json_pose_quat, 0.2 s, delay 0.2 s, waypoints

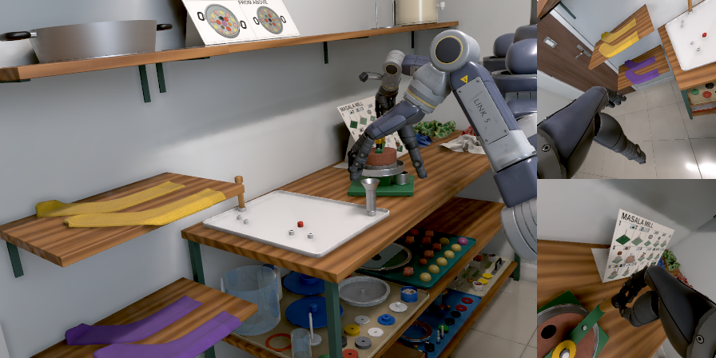R 468 -613 238, 0 0 -100, 39 -92 0, 12, tips 10 32 123, 24 64 125, 5 55 122, -10 43 56, -22 42 51. L 321 350 309, 0 0 -100, -100 0 0, 96, tips 15 12 123, 21 -106 124, 4 -106 125, -13 -107 122, -28 -104 102. Base. Camera 197 1250 567, 36 -89 -27, -93 -35 -9
{"right": {"position": [0.468, -0.613, 0.238], "rotation": [0.001, -0.980, -0.200, 0.001], "gripper": 0.012, "thumb": [0.010, 0.032, 0.123], "index": [0.024, 0.064, 0.125], "middle": [0.005, 0.055, 0.122], "ring": [-0.010, 0.043, 0.056], "little": [-0.022, 0.042, 0.051]}, "left": {"position": [0.321, 0.350, 0.309], "rotation": [0.001, 0.707, -0.707, 0.000], "gripper": 0.096, "thumb": [0.015, 0.012, 0.123], "index": [0.021, -0.106, 0.124], "middle": [0.004, -0.106, 0.125], "ring": [-0.013, -0.107, 0.122], "little": [-0.028, -0.104, 0.102]}, "base": [0.000, 0.000, 0.000]}

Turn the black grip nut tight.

{"right": {"rotation": [0.001, -0.981, -0.196, 0.001], "gripper": 0.000, "thumb": [0.028, 0.059, 0.112], "index": [0.021, 0.046, 0.118], "middle": [0.005, 0.050, 0.120], "ring": [-0.010, 0.042, 0.056], "little": [-0.022, 0.041, 0.052]}, "left": {"position": [0.322, 0.350, 0.308], "rotation": [0.002, 0.707, -0.707, 0.000]}, "base": [0.000, 0.000, 0.001]}
